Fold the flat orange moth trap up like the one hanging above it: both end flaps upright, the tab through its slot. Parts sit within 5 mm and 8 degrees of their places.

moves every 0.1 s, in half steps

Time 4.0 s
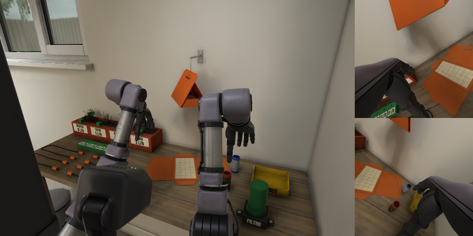C521 R546589403500600500542500591096t515488623i526605624m505606625r484606622l460602603e519606338 L466589445503600501465502406096t515512623i526395624m505394625r484394622l460398603e442605375

hold
Lm500502500
Lm500519499r501511501l500502501
Lm500544485r504542494l505524507
Lm500555462r505563467l511553495
Li500501500m500542456r504551447l512561467
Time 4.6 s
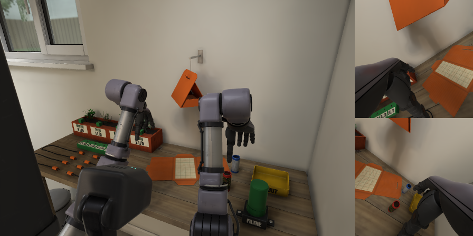C521 R546589403500600500542500591096t515488623i526605624m505606625r484606622l460602603e519606338 L466589445503600501465502406076t515512623i526395624m505447600r489449603l469439606e442605375

Lm500518468r501523457l507539453
Lr500504479l502511465
Li500499500m500501494r500501493l499498485
Lm500500496r500500495l500499494
Rm500498500
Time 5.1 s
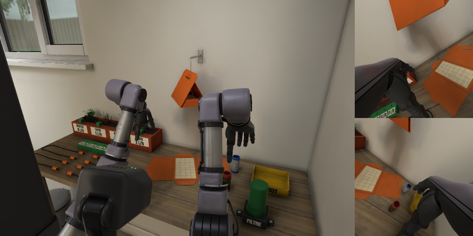C521 R546589403500600500542500591096t515488623i526605624m505606625r484606622l460602603e519606338 L466589445503600501465502406072t515512623i526395624m505456575r489460567l473462561e442605375

Rm500481499r501490501l500498501 Lr500499498
Rm500456485r504458494l505476507
Rm500445462r505437467l511447495
Ri500499500m500458456r504448447l512439467
Rm500482468r501477457l507461453
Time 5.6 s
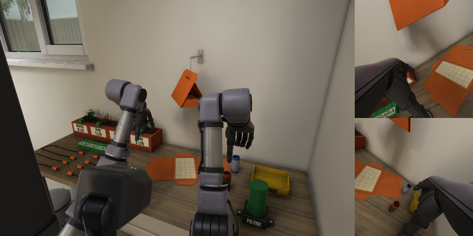C521 R546589403500600500542500591072t515488623i526604625m505545585r489540581l473540587e519606338 L466589445503600501465502406072t515512623i526395625m505456575r489460566l473463560e442605375

Rr500496478l502489465
Ri500501500m500499494r500499493l499502485
Rm500500496r500500495l500501494
B499505498
Rm500500498r500501498 B497516494
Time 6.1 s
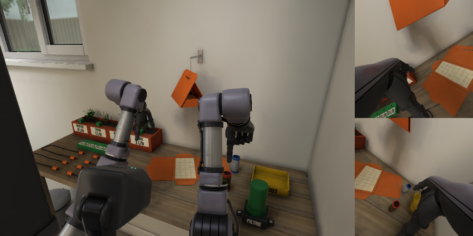C521 R546589403500600500542500591072t515488623i526605624m505544575r489540567l473538560e519606338 L465589445503600501465502406072t515512623i526395625m505456575r489460566l473463560e441605376

B495531488
B493545483
B491554479
B491556479
B491551480
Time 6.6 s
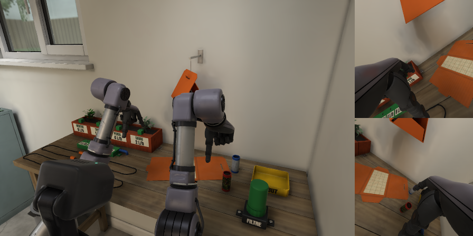C521 R528589404500600500548500588072t515488623i526605625m505544574r489540566l473537560e500606340 L451589451503600501459502409072t515512623i526395625m505456575r489460566l473463560e425605382

B493542483
B495528489
B498513495
hold
hold
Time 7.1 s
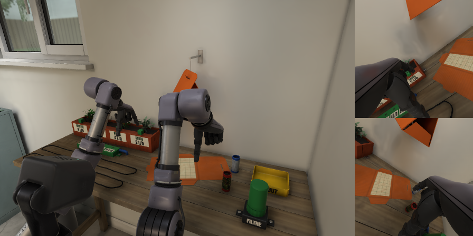C521 R522589404500600500551500586072t515488623i526605625m505544574r489540566l473537560e489606342 L447589454503600501456502410072t515512623i526395625m505456575r489460566l473463560e416605387

hold
hold
hold
hold
hold
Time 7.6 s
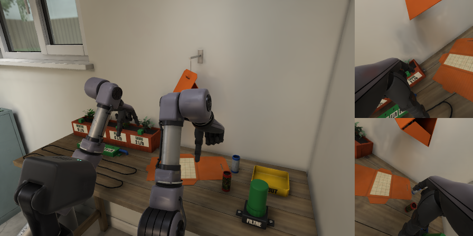C521 R522589404500600500551500586072t515488623i526605625m505544574r489540566l473537560e490606342 L447589454503600501456502410072t515512623i526395625m505456575r489460566l473463560e416605387

hold
hold
hold
R500496500 L500496500
R500490500e500490500 L500490500e500490500
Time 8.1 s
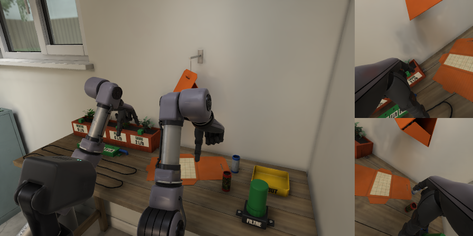C521 R522589404500600500551500586072t515488623i526605625m505544574r489540566l473537560e489606342 L447589454503600501456502410072t515512623i526395625m505456575r489460566l473463560e416605386

R500480500e500482502 L500482500e500484502
R500474500e501476504 L500474500e503476504
R500468500e500468502 L500466500e500468502
R500462500e500460500 L500460500e500460500
R500452500e499448494 L500454500e497448495
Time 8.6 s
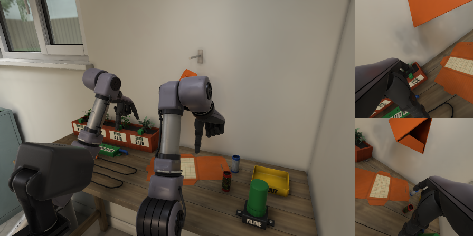C521 R522580404500600500551500586072t515488623i526605625m505544574r489540566l473537560e489598342 L447580454503600501456502410072t515512623i526395625m505456575r489460566l473463560e416597387

R500446500e496438489 L500448502e491436487
R500452502e496444491 L500450502e494442491
R500452500e499450496 L500452500e497448496
R500460500e500460502 L500460500e500460502
R500462500e501464504 L500460500e503466504
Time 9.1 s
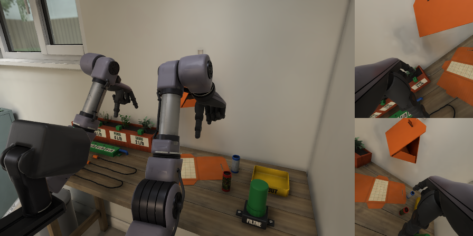C521 R522569404500600500551500586072t515488623i526605625m505544574r489540566l473537560e489584340 L447569454503600501456502410072t515512623i526395625m505456575r489460566l473463560e415583385

R500460500e501462504 L500460500e503464504
R500458502e500458500 L500458500e500460502
R500454500e500454498 L500456500e500454498
R500458500e500460500 L500458500e500458500
R500456500e500456498 L500456500e500456498
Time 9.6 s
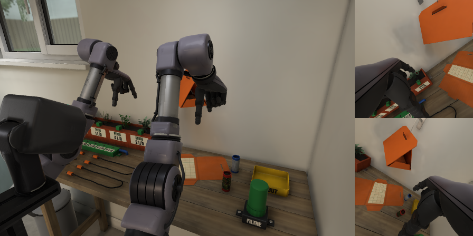C521 R522556404500600500551500586072t515488623i526605625m505544574r489540566l473537560e489573340 L447557454503600501456502410072t515512623i526395625m505456575r489460566l473463560e415572385

R500460500e500458500 L500458500e500458500
R500458500e500460500 L500460500e500460500
R500460500e500462502 L500460500e500462502
R500460500e500462502 L500460502e500462502
R500462500e500462502 L500460502e502462502
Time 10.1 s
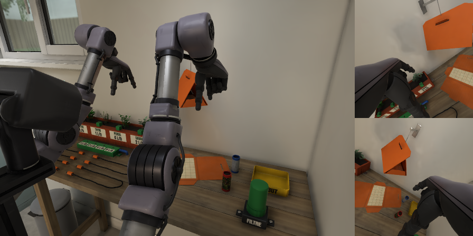C521 R522545404500600500551500586072t515488623i526605625m505544574r489540566l473537560e489562340 L447546454503600501456502410072t515512623i526395625m505456575r489460566l473463560e415561385

R500456500e500454498 L500458500e500456498
R500456500e500454498 L500456500e500456498
R500458500e500460502 L500458500e500460502
R500460500e500460502 L500458500e500458500
R500460500e500458500 L500460500e500460500
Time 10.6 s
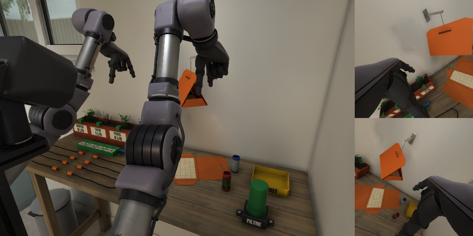C521 R522534404500600500551500586072t515488623i526605625m505544574r489540566l473537560e489551340 L447534454503600501456502410072t515512623i526395625m505456575r489460566l473463560e415550385

R500460500e500460500 L500460500e500462502
R500458500e500460500 L500460500e500460502
R500456500e500456500 L500456500e500456498
R500458500e500458500 L500458500e500458500
R500460500e500460500 L500460500e500460500
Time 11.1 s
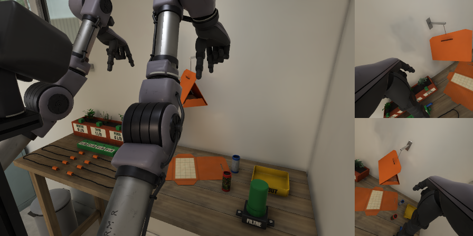C521 R522523404500600500551500586072t515488623i526605625m505544574r489540566l473537560e489540340 L447524454503600501456502410072t515512623i526395625m505456575r489460566l473463560e415539385

R500460500e500462502 L500460500e500462502
R500458500e500456500 L500456500e500456498
R500458502e500456500 L500458500e500456500
R500458500e500456500 L500458500e500458500
R500460500e500462502 L500462500e502464502
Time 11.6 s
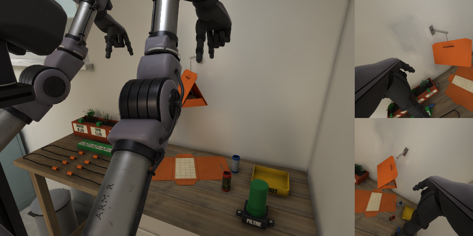C521 R522512404500600500551500586072t515488623i526605625m505544574r489540566l473537560e489529340 L447512454503600501456502410072t515512623i526395625m505456575r489460566l473463560e415528385

R500460500e500462502 L500460500e500462502
R500462500e503466505 L500462500e503466505
R500468500e504476511 L500466500e508476511
R500476500e504484511 L500476500e506486511
R500484500e501486504 L500484500e503488504
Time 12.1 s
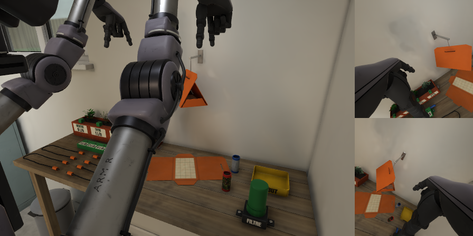C521 R522504404500600500551500586072t515488623i526605625m505544574r489540566l473537560e489521342 L447504454503600501456502410072t515512623i526395625m505456575r489460566l473463560e416520387

R500492500e500490498 L500492500e500490500
hold
hold
hold
R509528525504490499500t500502501i500498501 L511530522500512498500t500498501i500502501
R518560549507480496500t500505501i499495501 L523560544501522494500t500495501i499505501
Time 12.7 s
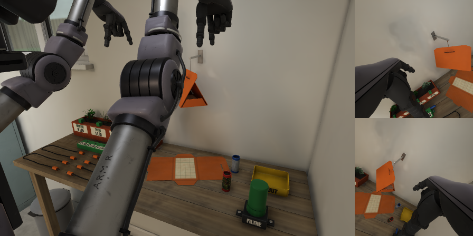C521 R523505406501600501548499587071t515488623i526605625m505544574r489540566l473537560e490522343 L448505455503600501454502411071t515512623i526395625m505456575r489460566l473463560e416521388

R522578559507474496500t500508501i499491501 L529580553501526494500t500492501i499509501
R521578553507474496500t500511501i499490500 L530580549503528493500t500489501i499510500
R518584547507474496500t500512501i499490500 L531588545503530493500t500488501i499510500
R514584542507476496500i499490500 L532588540503530493500i499510500
R511582535505476495500i499490500 L535586534505528493500i499510500
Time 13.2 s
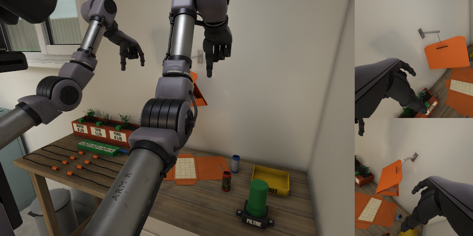C521 R528526420503600508527492596048t515504626i524589626m505544574r489540566l473537560e496543350 L456528468509600501433507426048t515496626i524411626m505456575r489460566l473463560e416538397

R510584529505476495500t500501498i499489500 L536590529506528491500t500499498i499511500
R506586521505476493500t500504499i499489500 L535592524506530491500t500496499i499511500
R505588517503476493500t500508500i499489500 L536594519509530492500t500492500i499511500
R502584512503476493500t500510500i499489500 L538590515509528492500t500490500i499511500
R500586510503476493500t500510500i499489500 L541594510508530490500t500490500i499511500
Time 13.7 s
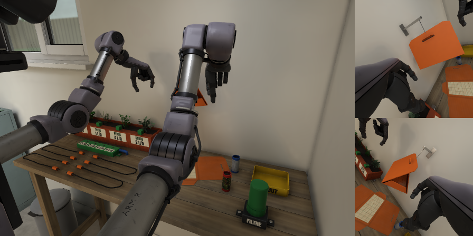C521 R530549426507599512504487599032t515511625i523572626m505544574r489540566l473537560e498564352 L466552474517599504416516448032t515489625i523428626m505456575r489460566l473463560e416558402

R497586505503476493500t500509500i499489500 L540590506510530490500t500491500i499511500
R495586503503476493500t500509500i500494500 L539588502512528489500t500491500i500506500
R494590501505476493500t500510500i500494500 L541594500512528487500t500490500i500506500
R490586500505478495500t500511500 L540590496509526486500t500489500
R488590500507478495500t500511500 L540590494511526484500t500489500
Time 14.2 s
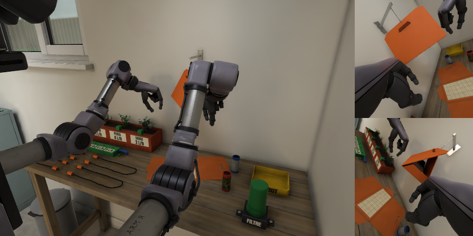C521 R529572427510598518482484597012t515526625i522561626m505544574r489540566l473537560e497585350 L477576474528596507408529473012t515474625i522439626m505456575r489460566l473463560e416576401

R485594499507476493500t500508498i499491497m500500499r500500499l500500499 L542592494513524481500t500492498i499509497m500500499r500500499l500500499
R483596497509476494500t500501500i500500499m500500501r500500499l500500499 L539594492512522477500t500499500i500500499l500500499
R481596498511478496500t500501500i500502500m500500501r500499500l500501500 L539592492511520475500t500499500i500498500l500499500
R479600498513482495500t500506499i500497499m500500499r500500499 L536590495513514475500t500494499i500503499
R477600496516484497500t501516495i499485495m500500497r500500497l500500498 L533590500513510473500t502484495i499515495m500500497r500500497l500500498
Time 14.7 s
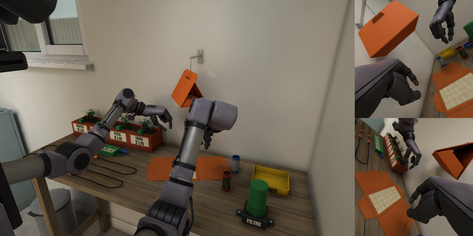C521 R524597427511595529462477590003t515533624i521558625m505544574r489540566l473538559e492606343 L489600472548587511413549495003t515467624i521442625m505456574r489460565l473462559e413593398

R475596495516486499500t500501500i500501500m500500499r500501500l500499500 L525586503511504473500t500499500i500499500m500500501r500500501l500501500
R477590496516488501500t500495501i501507502m500500501 L518580509509498474500t499505501i500493502
R477582496516492501500r500500502 L513574512508494478500t499506502r500500502
R482566493516496501500 L505560513505492483500
R489538496511498502500t500499501 L502536510502494489500
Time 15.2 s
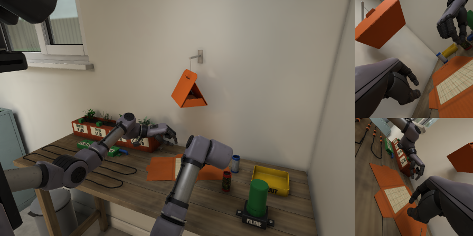C521 R518620426508589544454464581003t515534624i522559625m505544574r489540566l473537559e485624332 L494619475565574517425566498003t515466624i522441625m505456575r489460566l473463559e409602396

hold
R500498502
hold
R498504500 L500504498
R500522502 L502520498
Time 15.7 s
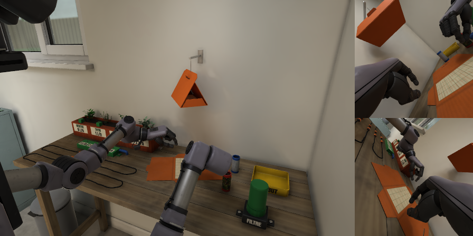C521 R517622426508589545454463581003t515533625i522559625m505544574r489540566l473537559e484625330 L494621475566573518426568497003t515466624i522441625m505456575r489460566l473463559e409603396

R503542505 L504538497502498500500
R503548505500502498500 L504546497
R503542504 L504544501500500500500
R501532504 L503534504
R499522506502500500500 L502520502
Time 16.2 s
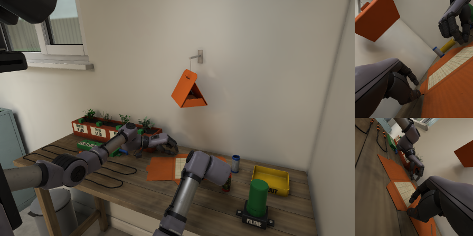C521 R518632427509589545454463581003t515533625i522559625m505544574r489540566l473537559e483628328 L495631475566572519427568497003t515466624i522441625m505456575r489460566l473463559e409601397

R495512507 L503512493
R492506510 L506504487
R492504510 L504502489
R493502507 L502500491
R493502504500496500500 L495500493t501501500
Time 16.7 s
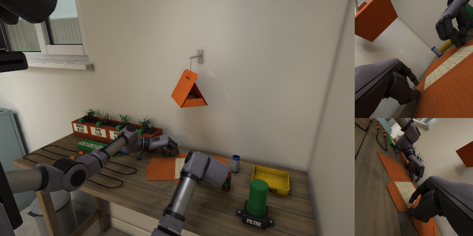C521 R517633429509588546454463581003t515533625i522559625m505544574r489540566l473537559e482627329 L496633473566572519427568497002t514466624i522441625m505456575r489460566l473463559e410604395

R490502500500490502500 L486500491500502500500t502501500
R489502498500486502500 L477500486500504500500
R491502498500484500500t502502499 L470500482498506500500
R496502499500488500500 L479502486t503500500
Rt503503499
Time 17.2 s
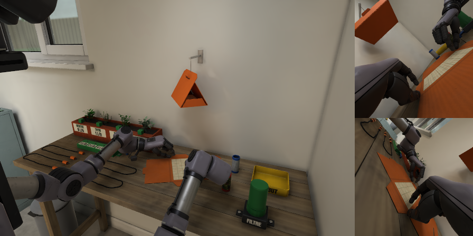C521 R515633429505588546446463576005t514531625i522559625m505544574r489540566l473537559e485626329 L490632470566573517426567499004t514467624i522441625m505456575r489460566l473463559e405612392

R498502500t503504499 L502500498500500498500
Lt503499501
hold
R498502500500498502500t503505499 L497502496t504498500
R500502500500488502500 L480502482500502500500
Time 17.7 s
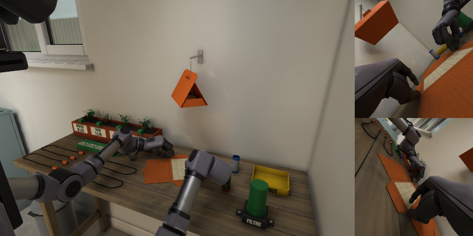C521 R515633429504588547445463575005t514531624i522559625m505544574r489540566l473537559e486626329 L490632470567572517427568499004t514468625i522441625m505456575r489460566l473463559e405613392

R500502500500478500500t503506499 L460502465500506500500
R502502502500474500500 L449502449500508500500t504498500
R503502505500474502500 L450502443498508500500
R504502509500476502500t501506499 L455502438498506498500t504497499
R502502510500476502500 L458504433498506498500
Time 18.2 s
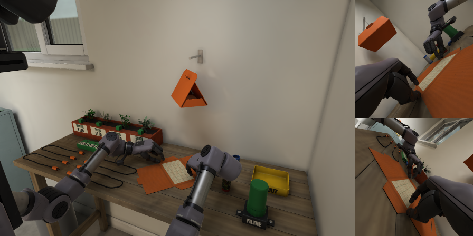C521 R516633430494589546431463562005t516532625i522559625m505544574r489540566l473537559e495621331 L478632458567573514426568503005t514469625i522441625m505456575r489460566l473463559e394627383

R498502511500478502500 L461504428498506498500t505496499
R494502511500480500500t501507498 L465502427498506498500
R490504512500482500500 L469502427500506498500t504496499
R486502513500482502500t502508498 L473502428500506498500
R484502511500482502500 L479502425498506498500t503495499
